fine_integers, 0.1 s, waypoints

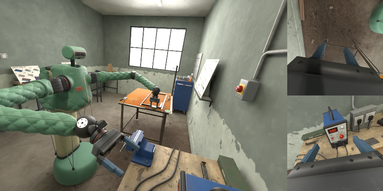R 960 -664 386, 95 -10 -31, -11 -99 -1, 110. L 869 305 173, 0 0 -100, -100 1 0, 58. Base. Camera 1072 -975 736, -24 92 -32, 95 29 9
95960,-66371,38603,24902,-1418,18119,10977,86933,30475,17313,22051,-22363,7,5844,0,0,0

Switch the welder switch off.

99272,-65683,36341,24923,-1313,18026,6977,86968,30439,17302,22198,-22288,3,5844,1,-29,1
